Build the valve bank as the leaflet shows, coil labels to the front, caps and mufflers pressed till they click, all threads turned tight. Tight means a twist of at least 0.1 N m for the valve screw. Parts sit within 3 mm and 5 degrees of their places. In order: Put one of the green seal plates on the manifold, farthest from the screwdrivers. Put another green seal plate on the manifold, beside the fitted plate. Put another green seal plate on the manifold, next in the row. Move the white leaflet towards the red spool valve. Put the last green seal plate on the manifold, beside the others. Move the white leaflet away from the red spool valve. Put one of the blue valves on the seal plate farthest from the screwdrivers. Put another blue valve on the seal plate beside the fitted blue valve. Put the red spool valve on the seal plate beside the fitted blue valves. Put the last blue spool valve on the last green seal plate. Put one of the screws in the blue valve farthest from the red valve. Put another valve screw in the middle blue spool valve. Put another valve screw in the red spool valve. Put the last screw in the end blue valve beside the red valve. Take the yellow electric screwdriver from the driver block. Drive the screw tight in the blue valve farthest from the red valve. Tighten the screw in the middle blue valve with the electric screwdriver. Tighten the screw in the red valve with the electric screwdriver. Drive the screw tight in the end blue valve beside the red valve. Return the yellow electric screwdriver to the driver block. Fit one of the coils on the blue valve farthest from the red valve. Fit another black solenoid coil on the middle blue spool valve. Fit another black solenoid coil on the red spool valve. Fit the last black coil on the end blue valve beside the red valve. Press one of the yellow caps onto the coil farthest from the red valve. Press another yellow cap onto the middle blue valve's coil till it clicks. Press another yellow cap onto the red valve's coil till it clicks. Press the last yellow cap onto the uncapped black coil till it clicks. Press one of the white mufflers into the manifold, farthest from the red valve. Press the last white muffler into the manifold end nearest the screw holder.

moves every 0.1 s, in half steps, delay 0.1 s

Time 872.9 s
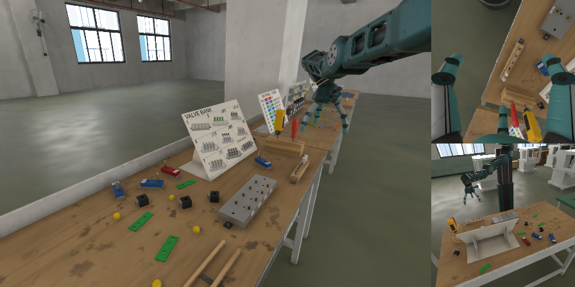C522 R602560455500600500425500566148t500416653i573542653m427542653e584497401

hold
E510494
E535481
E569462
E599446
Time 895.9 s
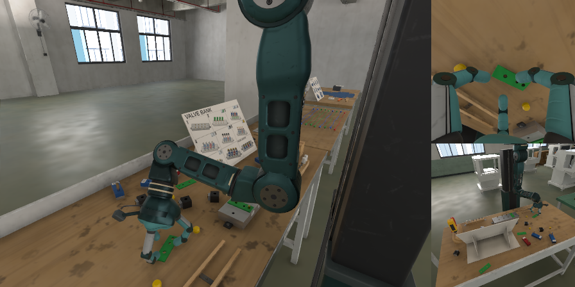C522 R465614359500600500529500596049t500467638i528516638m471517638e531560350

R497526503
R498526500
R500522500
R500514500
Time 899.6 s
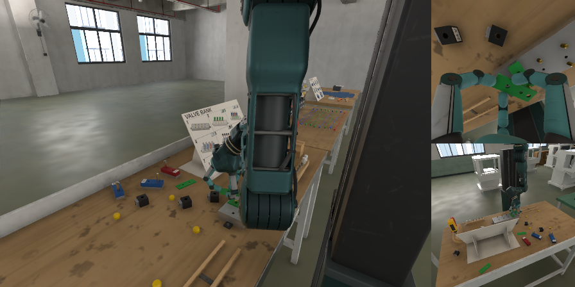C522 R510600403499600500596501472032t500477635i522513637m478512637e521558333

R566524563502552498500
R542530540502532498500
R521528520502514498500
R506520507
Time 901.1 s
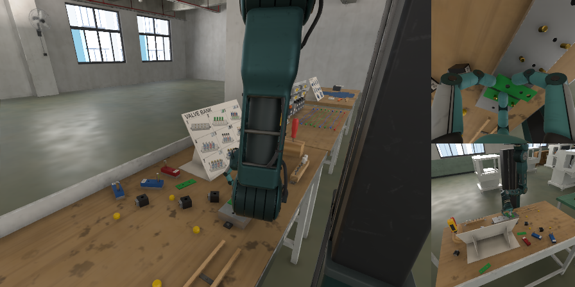C522 R523608415500600501581501441032t500477635i522513637m478512637e519559341

R500510498
R500508500
R500508500
R500508500
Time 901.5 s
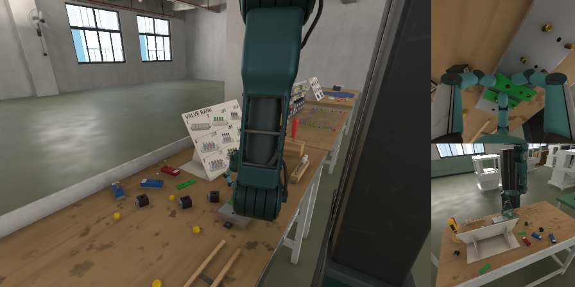C522 R522610415499600500581500441032t500477635i522513637m478512637e519559341

R500510500
R500510500
R500508500
R500508500
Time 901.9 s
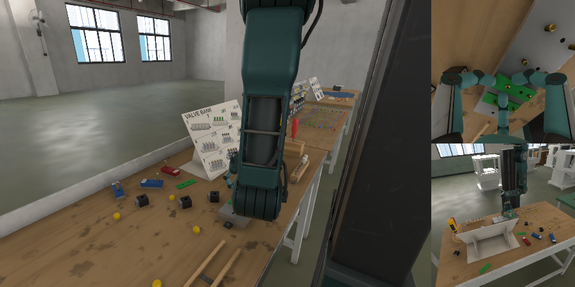C522 R522612415499600500581500441032t500477635i522513637m478512637e519559341

R500508500
hold
hold
hold
Rt500501500i496498498m504498498
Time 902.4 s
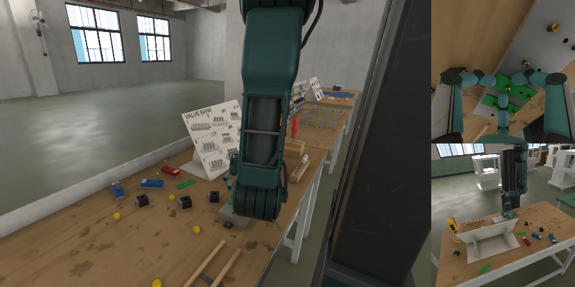C522 R522613415499600500581500441032t500477635i522513637m478512637e519559341

Rt500500501i499500500m501500500
Rt500499500i501500500m499500500
Rt500498500i502501500m498501500
Rt500497500i503502500m497502500
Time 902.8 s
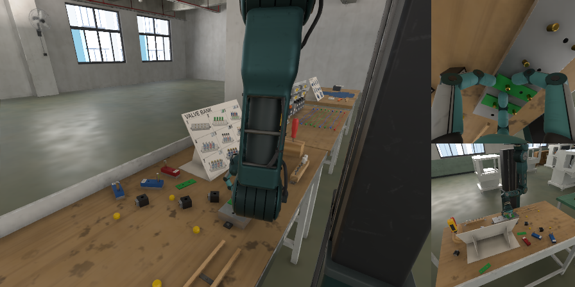C522 R522613415499600500581500441033t500477635i522513637m478513637e519559341

Rt500493501i506503500m494503500
Rt500492502i505503501m494503501
hold
hold
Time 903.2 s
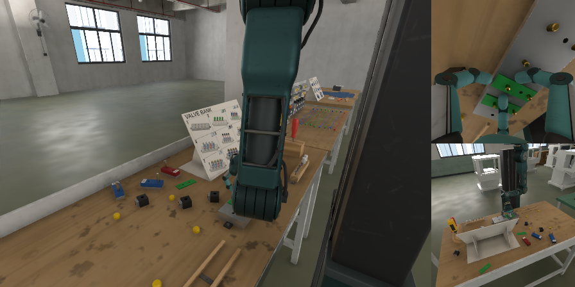C522 R522613415499600500581500441046t500469637i527516637m473516637e519559341

hold
R498490498500498500500i501501500
R496468499500492500500
R483460498500468500500t500499501
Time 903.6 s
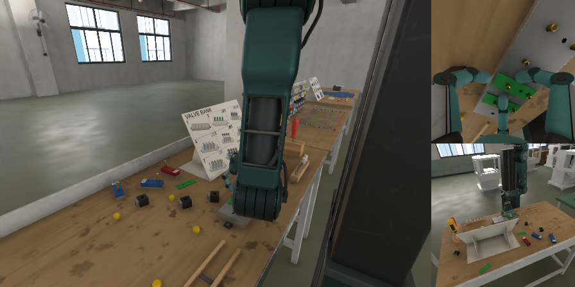C522 R522611414500600500582500442049t500468637i529517638m471516638e519559341

R464466496500432500500
R450478495504408499500
R444486496510402500500
R441490495520402499500
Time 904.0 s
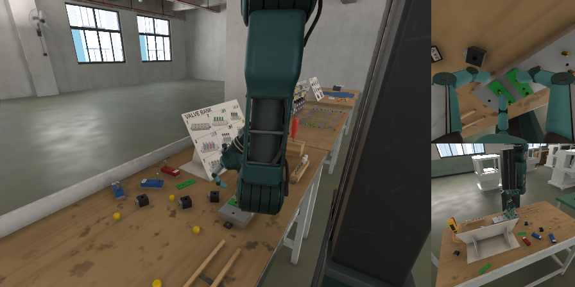C522 R514605414500600503600500491050t500467638i529517638m471517638e521560346

R439492495535406500500
R440494497543410498500
R443498501546412494500
R448498506544412488500
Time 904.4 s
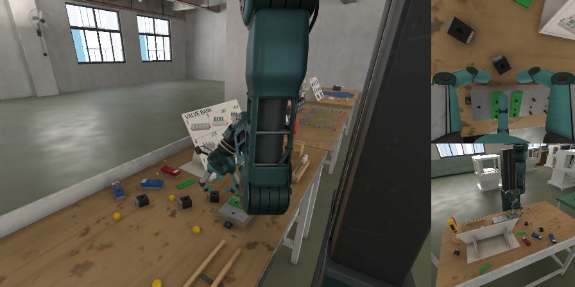C522 R501603414493596527582490556050t500467638i529517638m471517638e523560344

R453500511543412482500
R458500516540412477500
R461502517539412473500
R465502518536412469500
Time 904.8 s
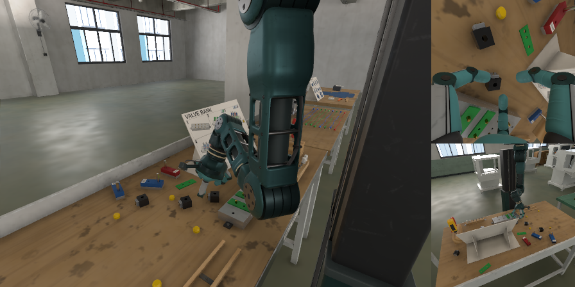C522 R491603417481586548529458586050t500467638i529517638m471517638e525559342

R468502520533412464500
R468502524530414460500
R469504528525412457500
R470504531518412455500
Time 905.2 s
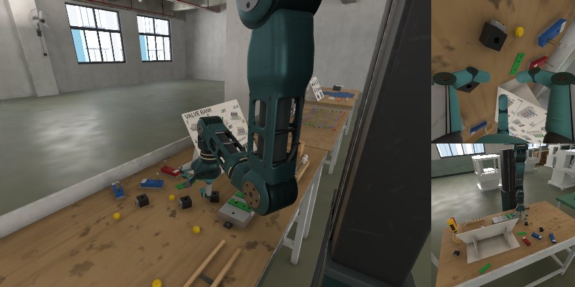C522 R484603422470580552460440570050t500467638i529517638m471517638e526560347

R471504535514414452500
R469504542504416448500
R468508546493416444500
R466512551480426447500
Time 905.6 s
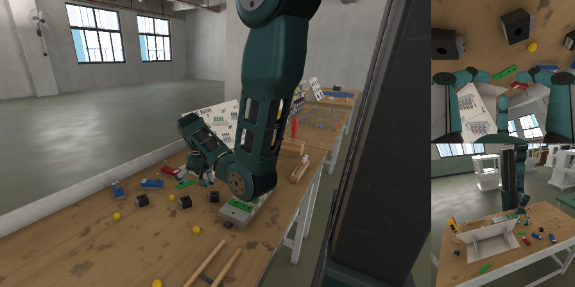C522 R477604430472588538410462522050t500467638i529517638m471517638e519560358

R467516553467440452500
R468518550462454458500
R477522536468470468500
R488526519479484480500
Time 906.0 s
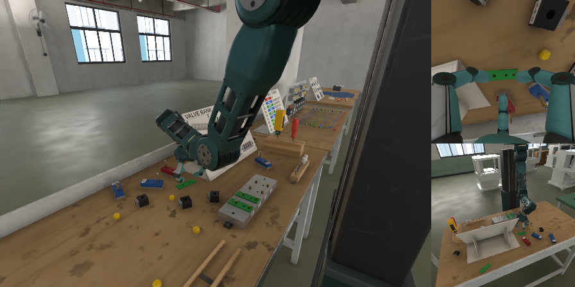C522 R471609440494600507401495486050t500467638i529517638m471517638e501553380

R497524507490494492500
R500518500
hold
hold
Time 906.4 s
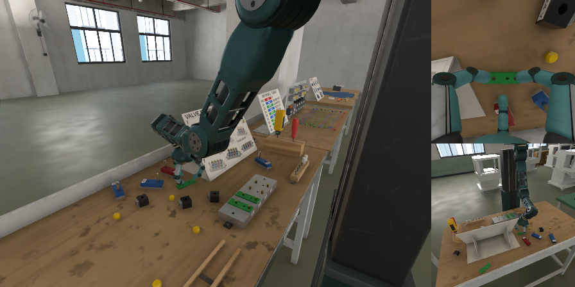C522 R470613441500600500402500482050t500467638i529517638m471517638e494548387

R500502500
hold
hold
hold
R502510498
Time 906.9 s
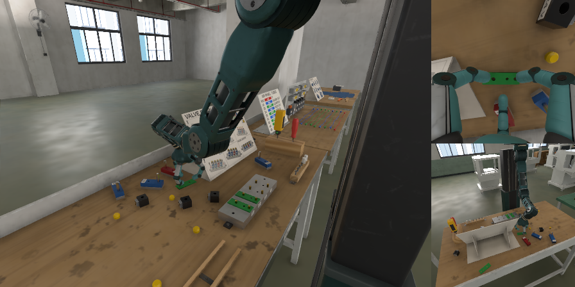C522 R470613441500600500402500482050t500467638i529517638m471517638e495548387

R502520498
R500526498
R498526500
R500522500
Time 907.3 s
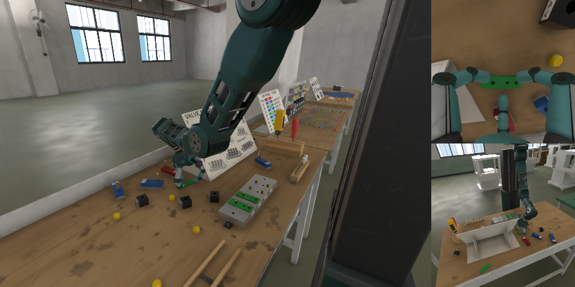C522 R470617441500600500402500482050t500467638i529517638m471517638e494548387

R500514500
R500508500
hold
hold
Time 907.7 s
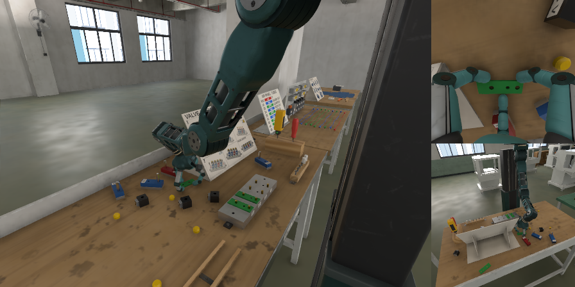C522 R470620441500600500402500482050t500467638i529517638m471517638e494548388

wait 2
Rt500505499i495497499m504498499
hold
Ri496498499
Ri496498499m504498499
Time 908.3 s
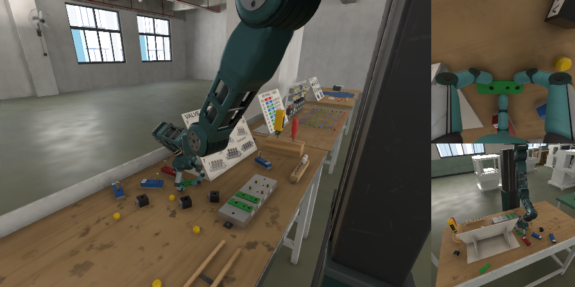C522 R470621441500600500402500482042t500471637i525515637m474515637e494548388

Rt500503500i495497500m505497500
Rt500506500m501500500
R500500500500500498500i500500499
hold
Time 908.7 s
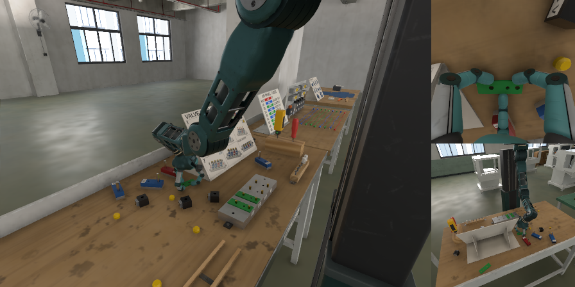C522 R470620441500600500402500482037t500474637i522513638m474515637e494548388

Rt500500498i497498498m504498498
Rt500501498i494496498m507496497
Rt500502497i492495497m509495496
Rt500502499i494497498m507496497
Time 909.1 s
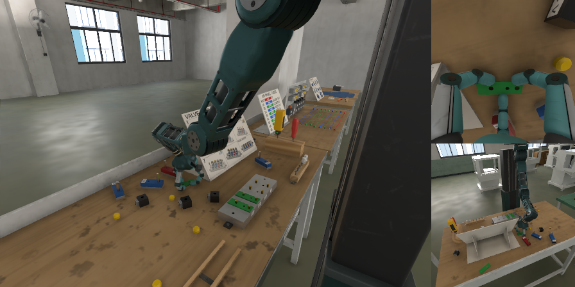C522 R470620441500600500402500482036t500475636i522512636m474515637e494547388

hold
Rt500502498i495497497
Rm508495496
Rt500503498i494496496m509495496
Ri493496496m510494495
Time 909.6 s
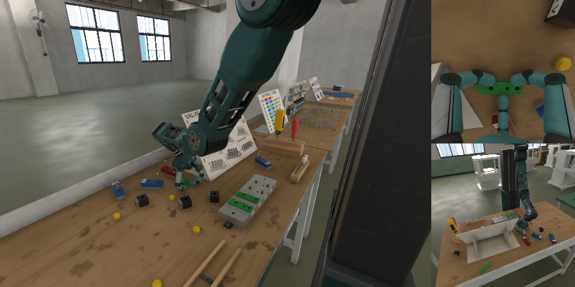C522 R470620441500600500402500482035t500476635i520512636m474515637e494547388

R502490498500502500500
R505470495500506502500
R512458489510514508500m510494495
R522458481521522518500
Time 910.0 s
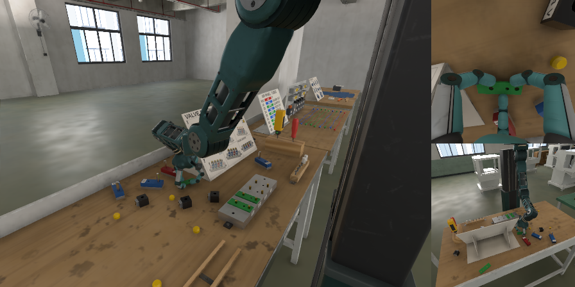C522 R471617440500600500401500484034t500477635i519511635m474515637e495548387

R532462470529528526500
R541466462535544537500
R545472455535562545500
R546476457526574550500
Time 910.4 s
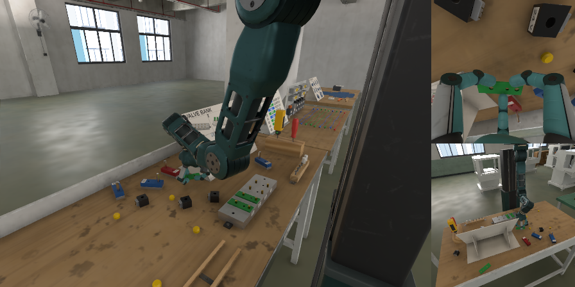C522 R476609435483596522402482505033t500477635i518510635m474515638e509557371

R543482463514580550500
R540486468503582549500
R537490473495584548500
R535492475488584546500
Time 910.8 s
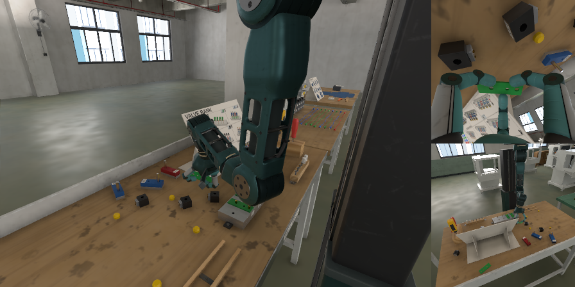C522 R485604427472583548432447551033t500477635i518510635m473515638e522560353

R534492478483582543500
R533492482479582542500
R533492484474582541500
R536492486472584537500
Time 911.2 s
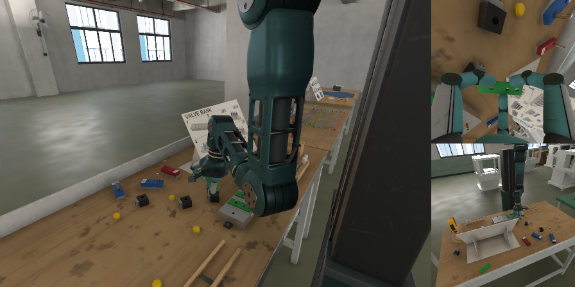C522 R493602423477580555494443582033t500477635i518510635m473515638e525560344

R538494487469584536500
R539494489467582534500
R541494491464582533500
R546494496461582527500
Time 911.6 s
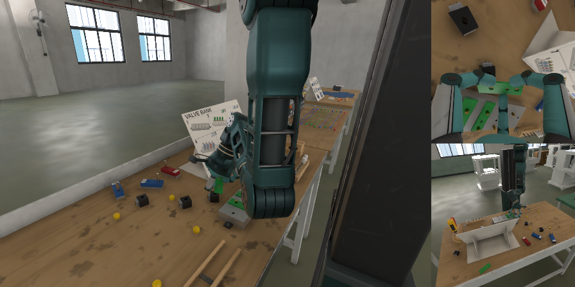C522 R501601420487587547558469575033t500477635i518510635m473515638e523559342

R551496499458584524500
R556498502455582517500
R559498505453582511500
R559500509456584506500
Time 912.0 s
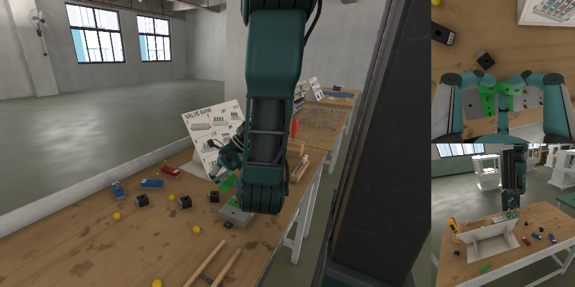C522 R512600419493597524595500530033t500477635i518510635m473515638e521560347

R562502510460586503500
R560504511469590501500
R556504510481592496500
R554508510490594494500
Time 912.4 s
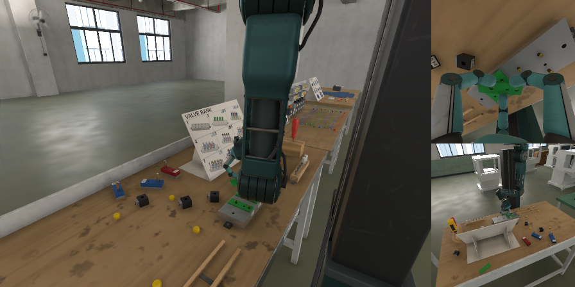C522 R525601420495600498594504465033t500477635i518510635m473515638e523560355

R554512510495594495500
R543518509497576495500
R530524507499552494500
R515524505499526496500
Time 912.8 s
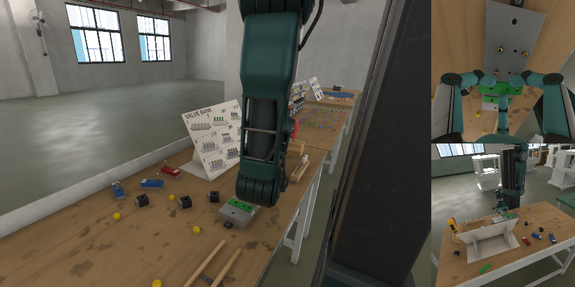C522 R536603422495600494553498415033t500477635i518510635m473515638e522560352

R504520501500508498500
R500512498
hold
hold
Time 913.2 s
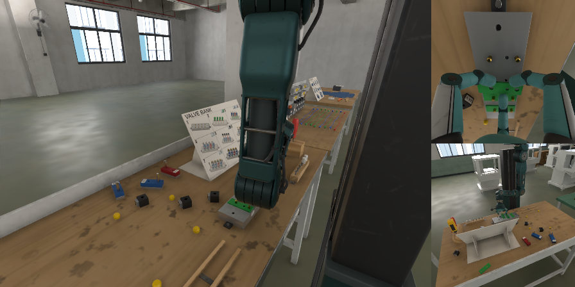C522 R538607423496600494543496410033t500477635i518510635m473515638e521560351

hold
hold
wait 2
R498500500501500504500
R498502502502496510500
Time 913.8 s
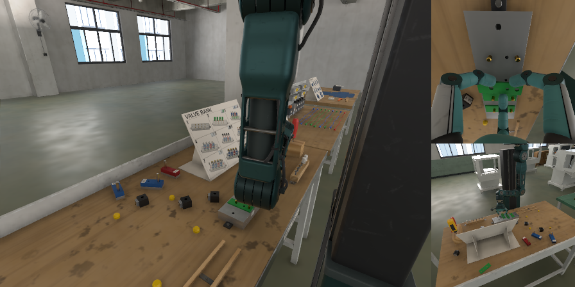C522 R538607423496600494543497410033t500477635i518510635m473515638e521560351

R498504502503496512500
R500508502
R500510500
R500512500
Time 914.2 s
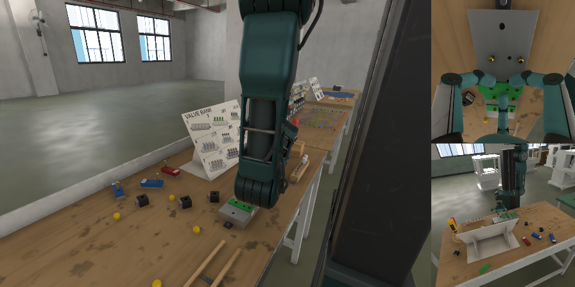C522 R538608423490599495545501411033t500477635i518510635m473515638e521560352

R500512498
R500510500
R500510500
R500512500
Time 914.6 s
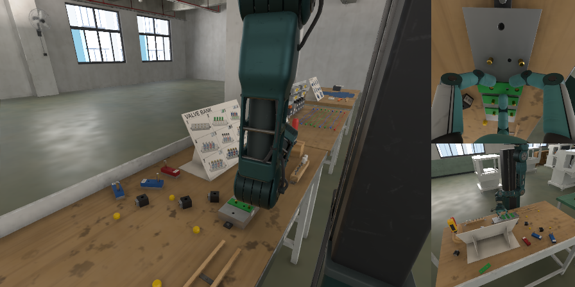C522 R538611423490599495545500411033t500477635i518510635m473515638e521560352

R500510500
hold
hold
hold
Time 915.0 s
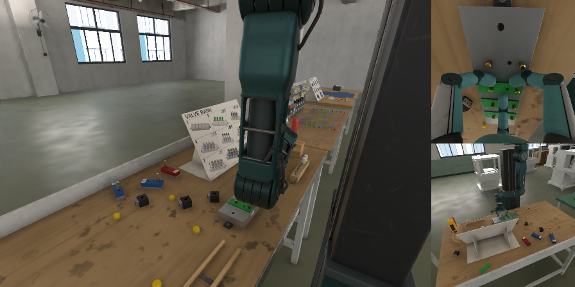C522 R538613423490599495545500411033t500477635i518510635m473515638e521560351

E493501
E471504
E438508
E408512
E393514
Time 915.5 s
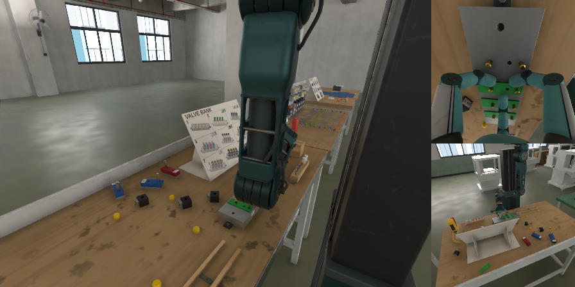C522 R538613423490599495545500411033t500477635i518510635m473515638e521560351

E398514
E422511
hold
hold
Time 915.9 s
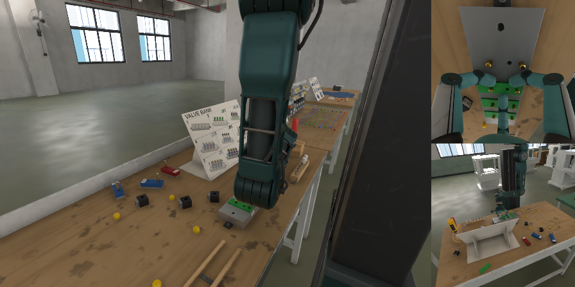C522 R538613423490599495545500411033t500477635i518510635m473515638e521560351

hold
hold
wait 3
Rt500501500i497498499m510494495
Rt500497501i502501500m505497497
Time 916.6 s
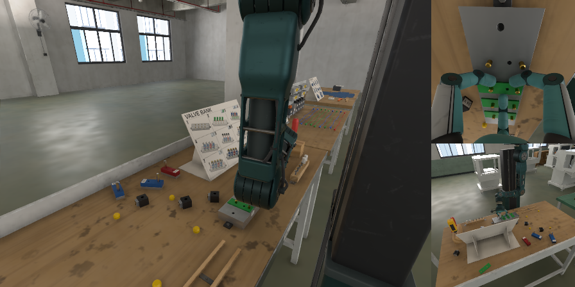C522 R538613423490599495545500411033t500477635i518510635m473515638e521560351

Rt500492502i508505502m500500499
Rt500490503i511506503m498501500
Rm497502500
hold
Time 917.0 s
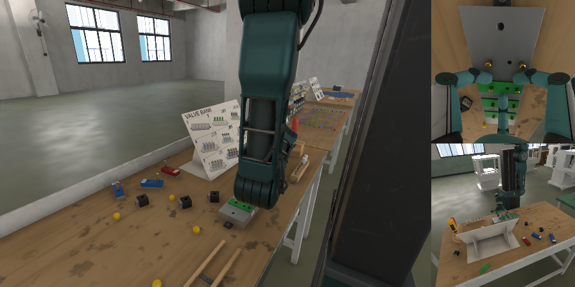C522 R538612423490599496545501411044t500469637i525515636m473516637e521560351

Ri504502501
Ri504502502
R499502499
R497502497
R498492496i504502502
R500476497
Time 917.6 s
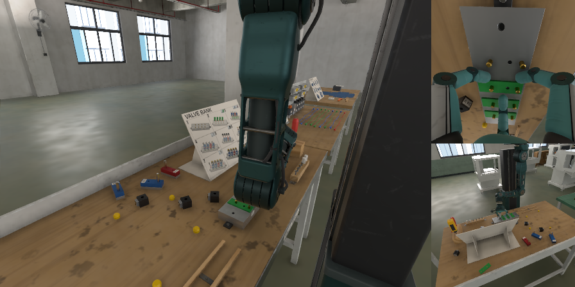C522 R538612423490599496545501411049t500467638i528516637m471517637e521560351

R493456510501496499500i501501501
R477440533503488497500i498499499
R461442554504482496500
R451458571505480494500
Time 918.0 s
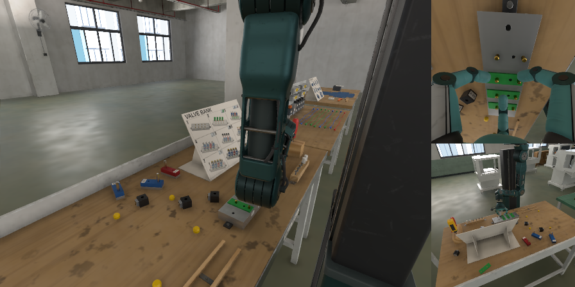C522 R535604426492600496548501412051t500467638i531518639m471517637e522560354

R445478580504478493500
R443494583504480493500
R451506571505484494500
R464518551504488496500
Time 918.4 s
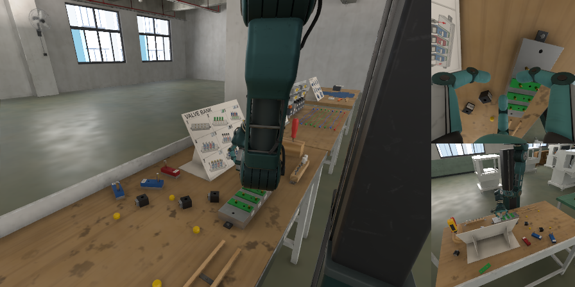C522 R524598442498600498561500421050t500467638i529517638m471517637e525559367

R479520529503492497500
R492512512
hold
hold
